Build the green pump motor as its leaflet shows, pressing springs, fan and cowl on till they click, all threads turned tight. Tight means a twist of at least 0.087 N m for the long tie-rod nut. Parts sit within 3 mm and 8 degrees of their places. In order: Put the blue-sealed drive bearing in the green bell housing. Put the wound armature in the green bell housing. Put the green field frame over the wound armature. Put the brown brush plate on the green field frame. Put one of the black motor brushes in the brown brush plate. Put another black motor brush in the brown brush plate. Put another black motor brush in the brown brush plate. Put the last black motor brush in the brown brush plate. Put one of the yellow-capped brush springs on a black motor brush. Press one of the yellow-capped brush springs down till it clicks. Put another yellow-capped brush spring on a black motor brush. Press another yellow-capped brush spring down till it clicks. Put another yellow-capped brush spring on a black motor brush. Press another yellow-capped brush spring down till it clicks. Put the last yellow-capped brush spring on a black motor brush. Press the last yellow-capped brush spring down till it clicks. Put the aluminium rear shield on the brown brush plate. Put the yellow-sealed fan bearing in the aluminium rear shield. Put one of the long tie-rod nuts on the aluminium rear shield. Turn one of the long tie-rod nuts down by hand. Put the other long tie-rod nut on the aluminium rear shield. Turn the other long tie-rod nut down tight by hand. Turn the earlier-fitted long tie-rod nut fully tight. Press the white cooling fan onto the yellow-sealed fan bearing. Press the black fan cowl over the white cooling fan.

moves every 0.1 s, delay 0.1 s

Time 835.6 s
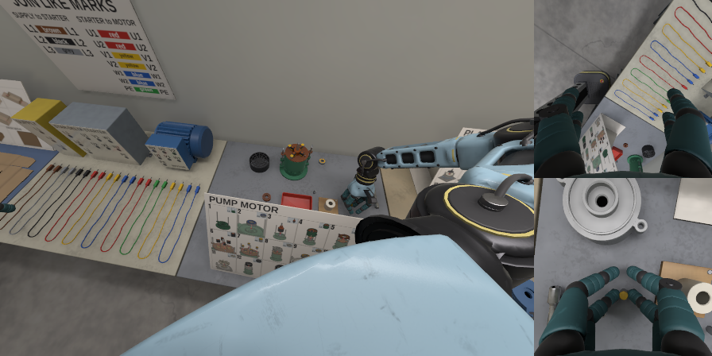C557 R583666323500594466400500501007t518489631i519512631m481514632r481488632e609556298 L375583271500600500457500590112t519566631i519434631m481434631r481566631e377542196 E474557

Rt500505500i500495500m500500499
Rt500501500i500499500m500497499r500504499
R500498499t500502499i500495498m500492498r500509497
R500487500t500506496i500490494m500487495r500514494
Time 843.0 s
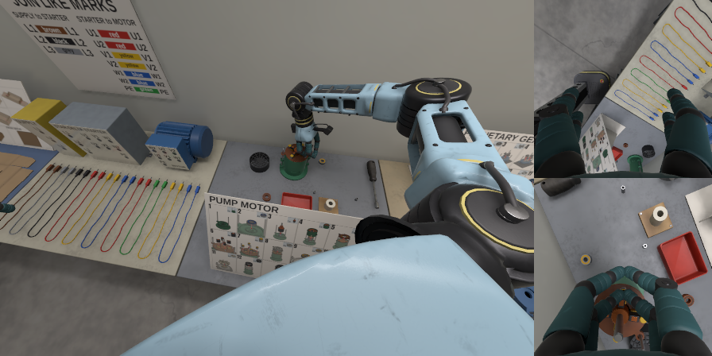C557 R541634365530594483447501415000t518496631i519508631m481507631r481494631e578557326 L375583271500600500457500590112t519566631i519434631m481434631r481566631e378542196 E474557

R501509500
R501512499t500502499i500495498
R500515499t500503499r500505498
R501516499t500503498m500496498
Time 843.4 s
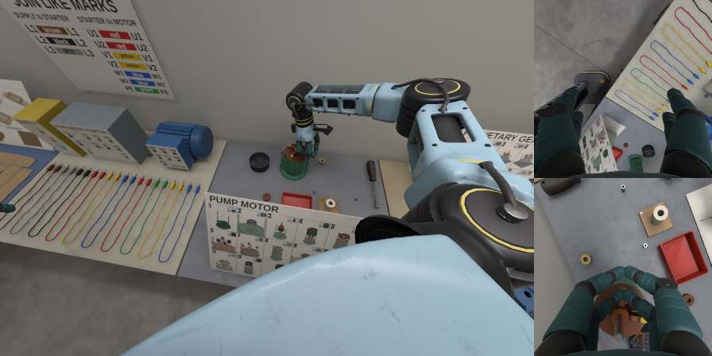C557 R541635366529594483447502415000t518496631i519508631m481507631r481495631e578558327 L375583271500600500457500590112t519566631i519434631m481434631r481566631e378542197 E474557

hold
R501512500
R500507500
R500503500t500503499i500496498r500505499
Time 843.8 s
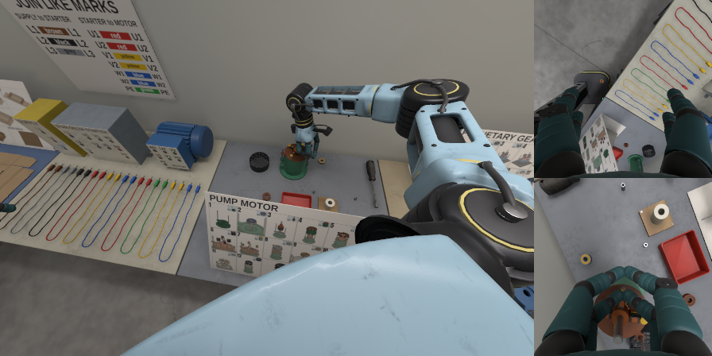C557 R541635367529594484446502416000t518496631i519508631m481507630r481494630e578558327 L375584271500600500457500590112t519566631i519434631m481434631r481566631e377542198 E474557

R500499500
R500498500
Rm500496499
Rt500501499
